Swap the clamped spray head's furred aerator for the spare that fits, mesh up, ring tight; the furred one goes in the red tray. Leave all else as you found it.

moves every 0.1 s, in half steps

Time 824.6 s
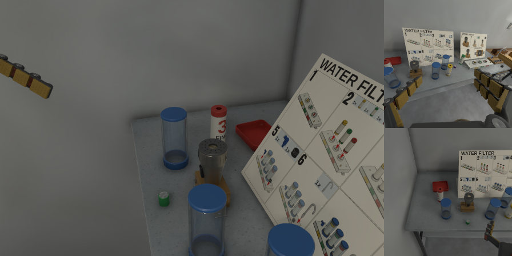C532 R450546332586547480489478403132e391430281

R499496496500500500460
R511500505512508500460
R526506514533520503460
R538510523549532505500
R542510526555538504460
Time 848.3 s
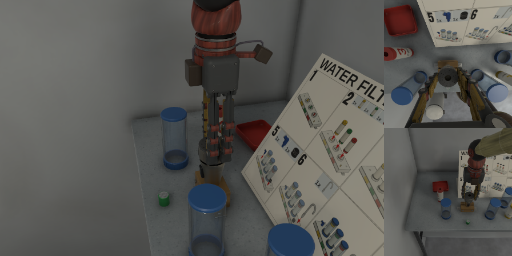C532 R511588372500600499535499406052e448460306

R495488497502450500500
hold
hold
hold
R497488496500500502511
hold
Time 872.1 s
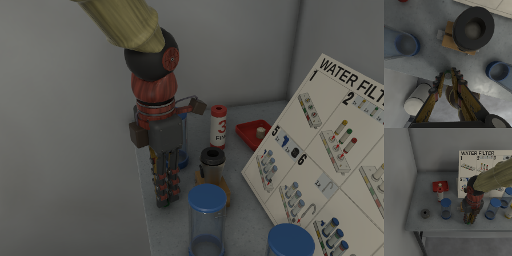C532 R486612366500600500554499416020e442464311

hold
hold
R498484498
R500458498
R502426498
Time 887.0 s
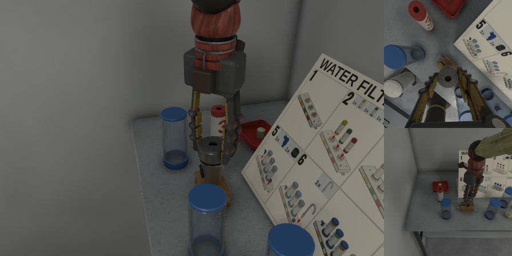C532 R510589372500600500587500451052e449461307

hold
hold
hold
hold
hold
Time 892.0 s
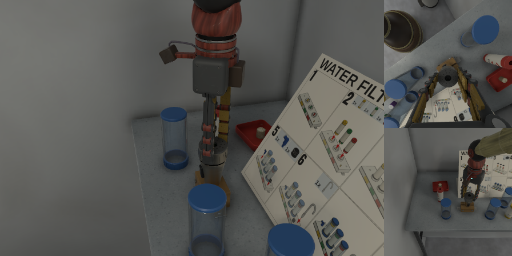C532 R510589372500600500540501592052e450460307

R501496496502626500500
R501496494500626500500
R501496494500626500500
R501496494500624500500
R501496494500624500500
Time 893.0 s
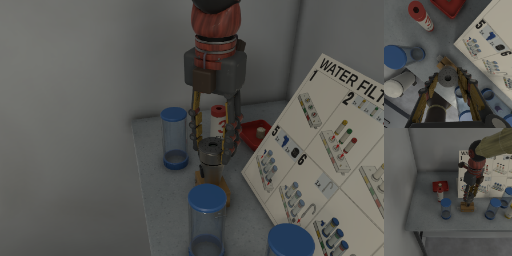C532 R511589372500600500587500450052e449460307

hold
R499496494500500500511
Re502528502
hold
Re505524503
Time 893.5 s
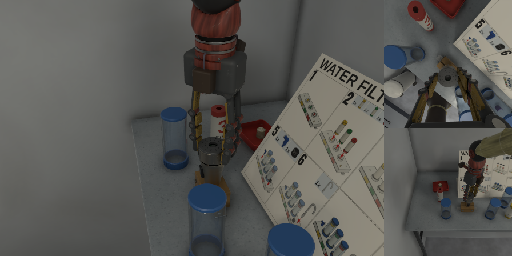C532 R510589371500600500587500450055e449461306

hold
Re505522505
R500498498500492500500
R500496498500454500500
R500496498500412500500
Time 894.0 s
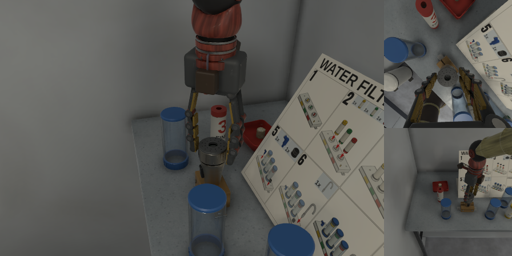C532 R511589371500600500595500469063e449461306

R500496498500390500500
R497496496500386500500
R497496496502386498500
R499496496502386498500
R499496496500386500500
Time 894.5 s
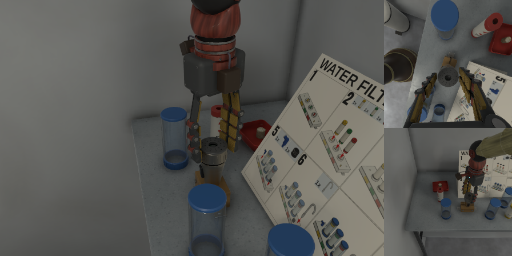C532 R510589371501600501576499565063e449461306

R500496498498386500500
R500498498500386500500
R500498498500386500500
R499496496500386498500
R499496496500386498500
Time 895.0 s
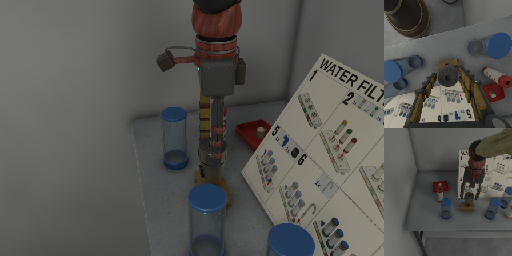C532 R511589371500600500485500599063e449461307

R497496496500386500500
R499496496500386500500
R500496498502388500500
R500496498502388500500
R499496496500386498500
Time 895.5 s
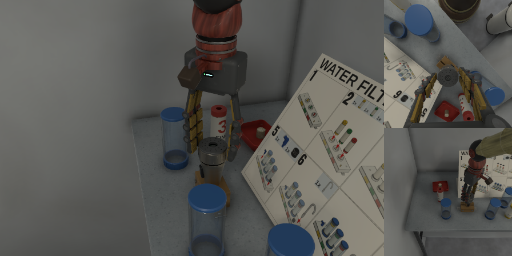C532 R511589371500600501408499539063e449461306

R499498496500386498500
R499498496500386498500
R500496498500386500500
R500496498500386500500
R500496498500394498460
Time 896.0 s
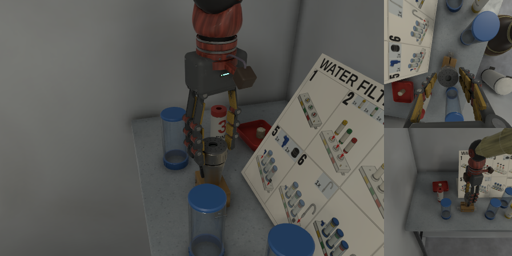C532 R511589371500600500418500442063e449461307

R499496496502432498460
R497496496502472500460
R497496496
R500496498500500500460
R499496496498500500460
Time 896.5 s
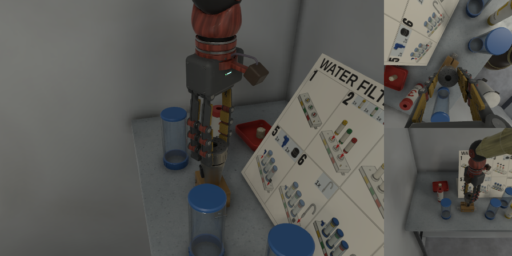C532 R511589371500600501432501426052e449461307

R499496496500500500490
R499496496500500500490
R499496496500510500490
R499496496500550500500
R499496496500596502500
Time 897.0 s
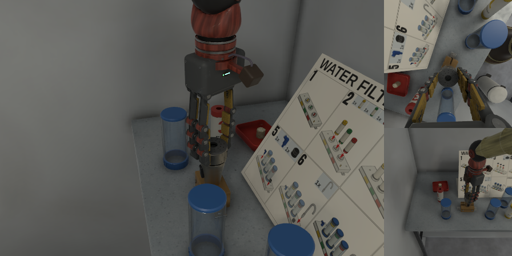C532 R511589371500600500417501444052e449461307

R499496496500620502500
R499498496500626502500
R499498496500626502500
R499498496500626502500
R500498498502626502500
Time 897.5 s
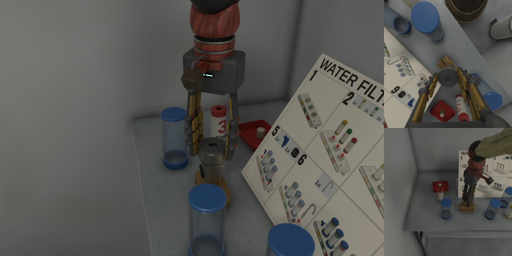C532 R510589371501600500413501550052e449461307

R500498498502626502500
R500498498502624502500
R499498496502624502500
R501498496502626502500
R501498496504626501500
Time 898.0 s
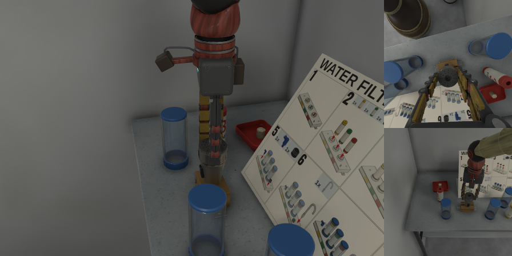C532 R510589371500600499507501600052e449461307

R501498496504626501500
R501498496502626500500
R501498496502626500500
R501498496502626500500
R501498496500626500500
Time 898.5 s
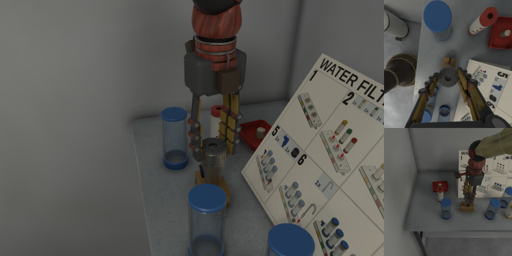C532 R510589372500600500588500548052e450461307

R501498496500626500500
R501498496500626500500
R501498494500618500500
R501496494500576500500
R499496494500530500500
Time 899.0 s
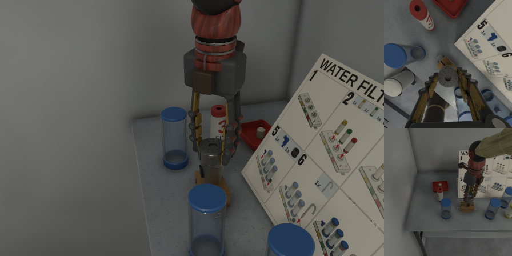C532 R510589372500600500588500452052e450461307

hold
hold
R499496494500498500511
Re502530500
Re502528502
Re502528502
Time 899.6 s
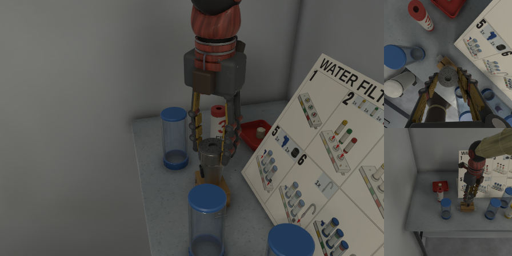C532 R510589372500600500587500451052e449461307

Re505524503
R500496498500500500500
R500498498500492500500
R500498498500452500500
R500496498500406500500
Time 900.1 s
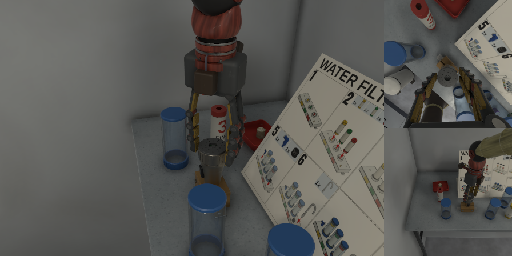C532 R511589371500600500589500455063e449461307

R500496498500382500500
R499496496500378498500
R499496496502376498500
R498496498502376500500
R497496496500378500500
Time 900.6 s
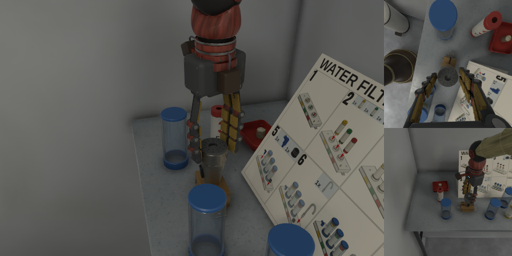C532 R510589371500600501577499564063e449461307

R499498496500378500500
R499496496500376498500
R499496496500376498500
R500496498500378498500
R500496498500378500500
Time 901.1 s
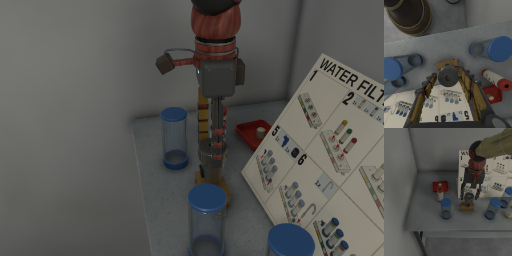C532 R510589371500600500478500598063e449461307

R500496498500378500500
R499496496500378498500
R499496496500376498500
R499496496500376498500
R500496498500378500500
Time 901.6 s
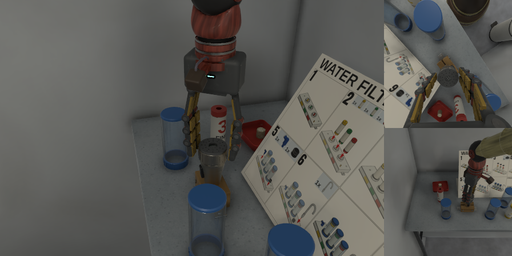C532 R510589371500600500403500525063e449461307

R500498498500378500500
R500496498500378500500
R499496496502376498500
R500496498502376498500
R499496496500386498460
